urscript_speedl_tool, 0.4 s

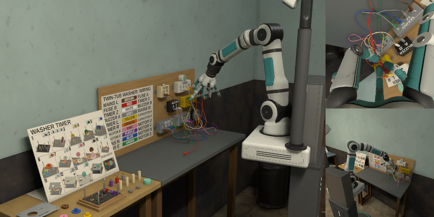R 223 452 2323, -30 86 40, -51 -50 70, 19, tips 0 -17 132, 113 -37 129, 11 14 133, -11 14 133, -113 -37 129. Base. Camera 721, 0 22 97, 100 0 0

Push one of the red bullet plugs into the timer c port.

speedl(in_tool([0.058, 0.143, 0.180, -0.12, -0.01, -0.02]), a=5)
rq_move(248)
set_thumb([0.000, 0.000, 0.000])
set_index([0.000, 0.000, 0.000])
set_middle([-0.001, 0.000, -0.002])
set_ring([0.003, 0.000, -0.002])
set_little([0.000, 0.000, 0.000])
set_base([0.000, 0.000, 0.000])
